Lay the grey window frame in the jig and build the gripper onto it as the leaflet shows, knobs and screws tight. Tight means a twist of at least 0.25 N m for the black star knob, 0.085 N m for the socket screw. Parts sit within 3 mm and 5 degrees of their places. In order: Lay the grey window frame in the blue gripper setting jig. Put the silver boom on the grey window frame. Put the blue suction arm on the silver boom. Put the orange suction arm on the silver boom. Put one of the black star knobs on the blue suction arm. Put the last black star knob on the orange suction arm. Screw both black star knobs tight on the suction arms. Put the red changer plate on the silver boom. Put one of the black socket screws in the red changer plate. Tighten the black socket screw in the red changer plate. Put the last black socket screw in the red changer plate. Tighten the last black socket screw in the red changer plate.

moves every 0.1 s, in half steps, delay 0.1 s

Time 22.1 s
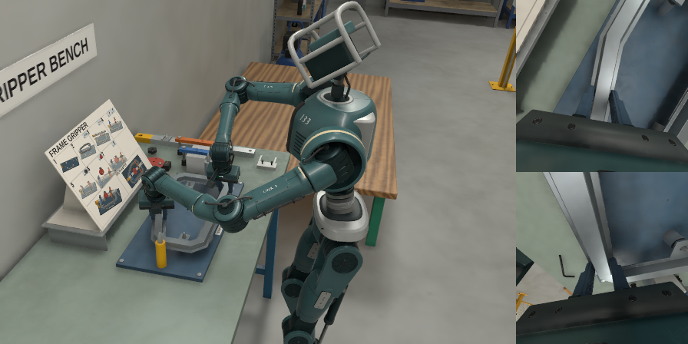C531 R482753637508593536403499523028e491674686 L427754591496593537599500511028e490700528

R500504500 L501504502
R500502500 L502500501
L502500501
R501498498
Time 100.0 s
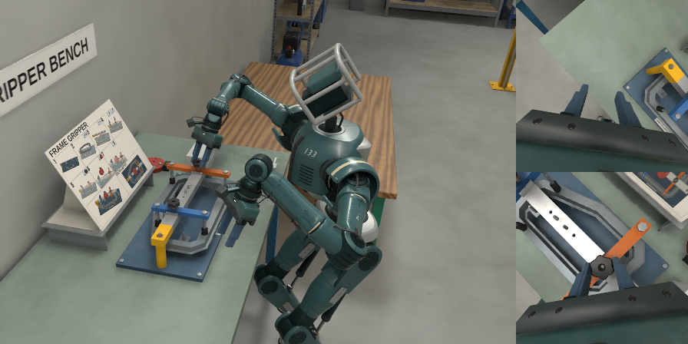C531 R456728641469590470430500572042e490686730 L486707507463592485461500592049e563700494

hold
hold
hold
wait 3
R500500500503500497500 L492500512501498498500e493490502
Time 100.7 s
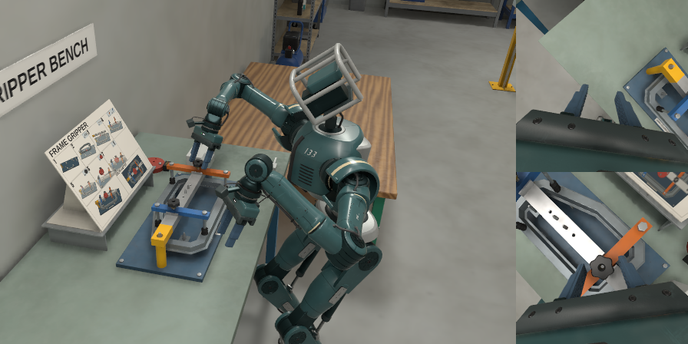C531 R456728641469590470430500572058e490686730 L486707507463592485461500592049e563700494

R500500500507500492500 L484500527501496496500e479478506
R499502502514500487500 L469498549502494492500e461466513
R501502502520500483497 L457500569505490489503e445448523
R501502502521500477500 L447502580506488487500e434444533
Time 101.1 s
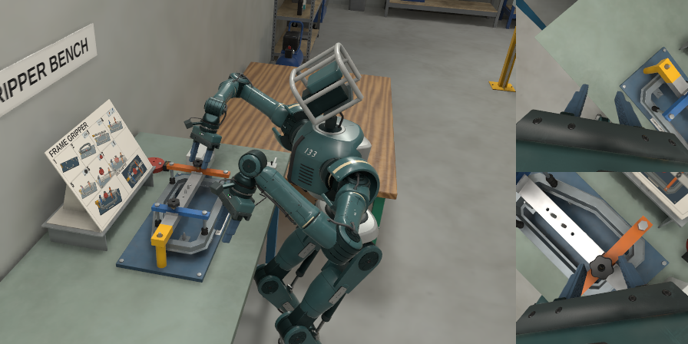C531 R456729641476594477430499572058e487684725 L481707515468593485457500590051e555693497

R499502502524500476500 L446502584506488487500e431440542
R502502501524500476500 L445506586508490488500e431444549
R504500501521502479500 L445508586508488488500e430458554
R501500502515500486500 L445512588508488488500e424476561
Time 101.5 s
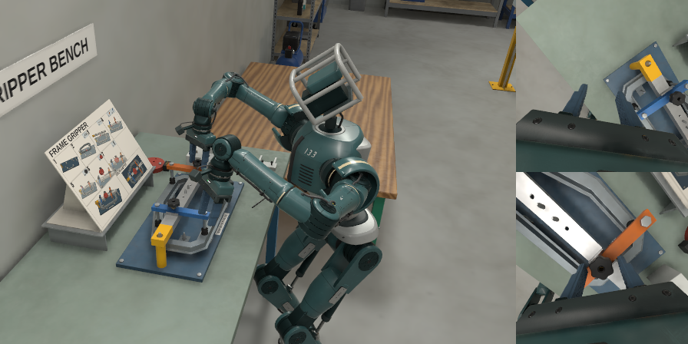C531 R456729641496600495431500572055e481680715 L468708536480597488448500585052e539681508

R499500502509500490500 L447516589508490488503e430474567
R500500500506500495500 L447518587509490490500e433478570
L445516586509488490500
R500500500 L445522586510488488500
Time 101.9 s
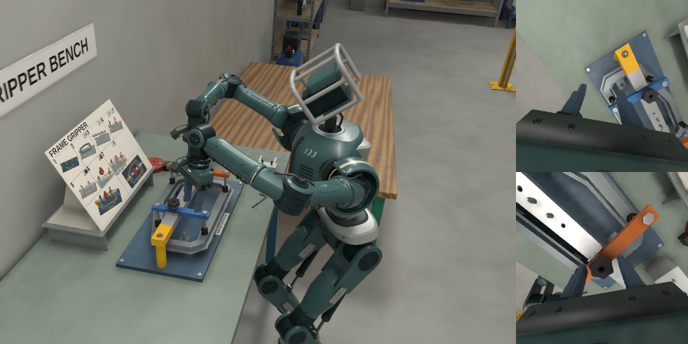C531 R456729641500600500430500572055e480679712 L456711556491599493441500581055e523677524

L446526584509490490500
L451528580509490492500
L457528569507490492500
L470528545506494495500
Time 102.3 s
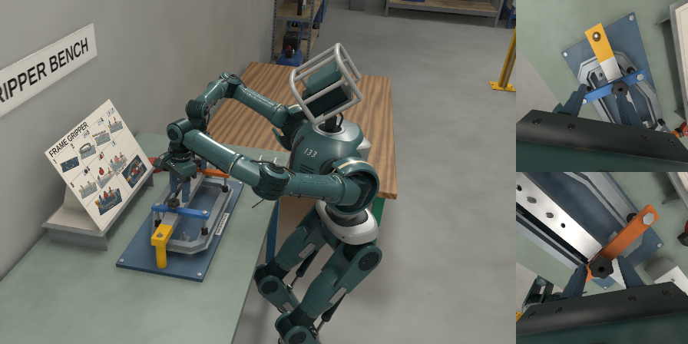C531 R456729641500600500430500572055e480679712 L445717573499600499434501575055e512680544

L484528527502498499500
L493522508
L499514502
hold
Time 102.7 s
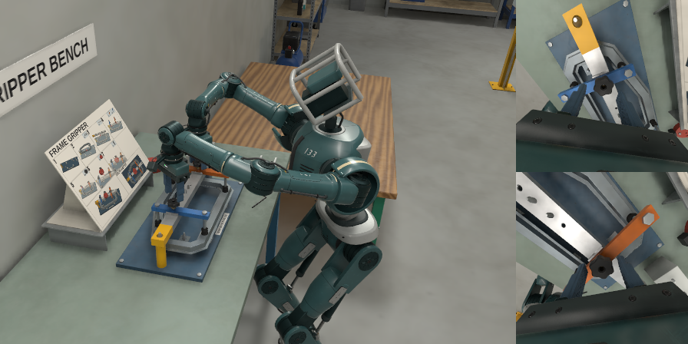C531 R456729641500600500430500572055e480679712 L443722577500600500434500575055e510683547

hold
L498500499
hold
hold
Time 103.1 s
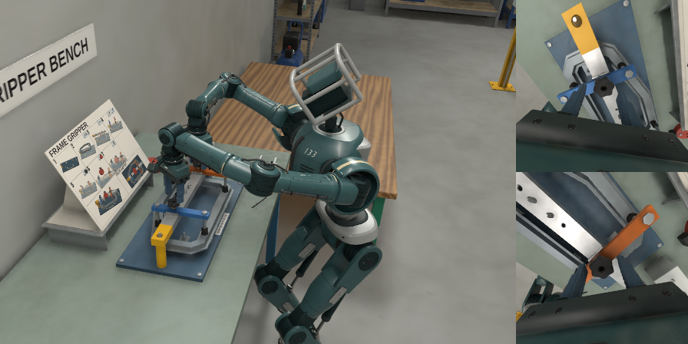C531 R456729641500600500430500572055e480679712 L443722577500600500434500575055e510683547

hold
R500500500500500500495 L500506500500500500497
L498516501
L496524501
L498526501
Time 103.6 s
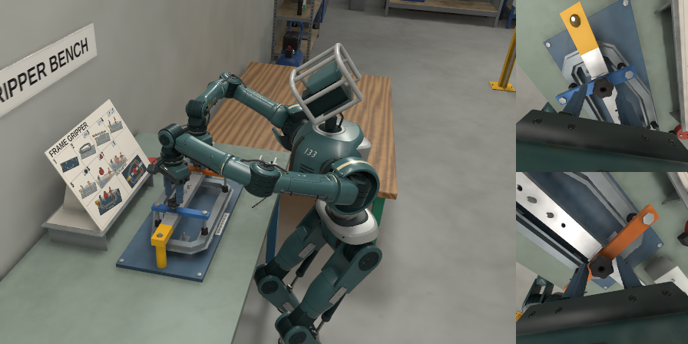C531 R456729641500600500430500572050e480679712 L443725577500600500434500575052e509684546

L498524501
R500500500500492500500 L498518501502498501500
R500500500500456500500 L498510501502486501497
R500500500500418500500 L500502500500472500500
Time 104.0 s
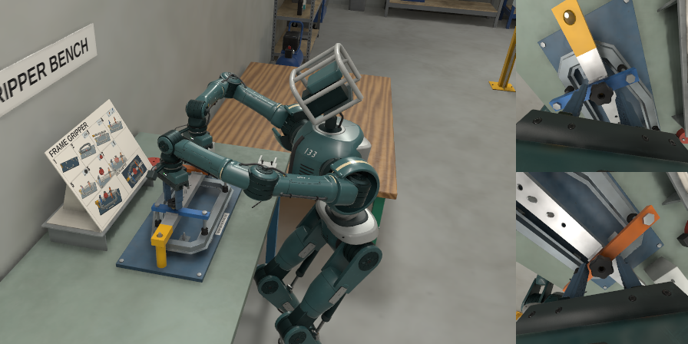C531 R456729641500600500426500567050e480680712 L442729577500600501432500573052e509686546

R500502500500402500500 L500500500500466500500
R500500500498398499500 L500500500500466500500
R500500500499396498500e498508501 L500500500500466500500
R500500500500396500500 L500500500500466500500
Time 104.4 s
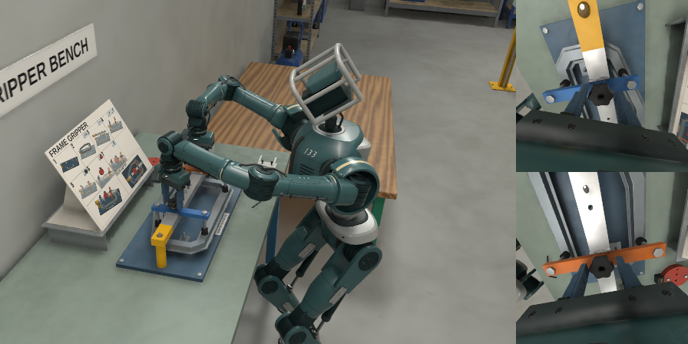C531 R456729641500600500401500489050e479683712 L442729577500600501414500551049e509686546

R500500500500398500500 L500500500500466500500
R500500500500398500500 L500500500500466500500
R500500500500396500500 L500500500500466500500
R500502500500398500500e498506499 L500500500500468500500
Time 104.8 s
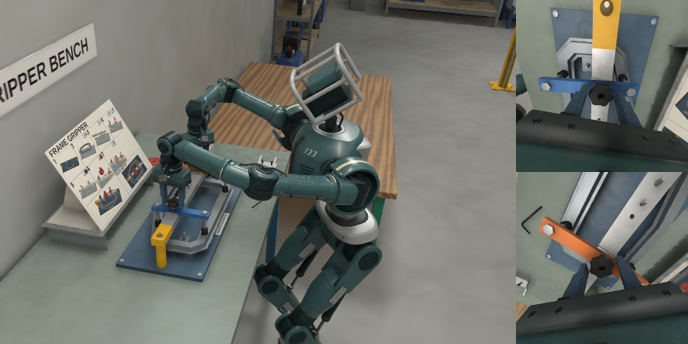C531 R456729641500600500430500428050e478686712 L442729577500600501405500530049e509686546

R500500500500398500500 L500500500499468502500
R500500500501398498500 L500500500499466502500
R500500500501396498500 L500500500500466500500
R500500500498398499500e499508502 L500500500500466500500
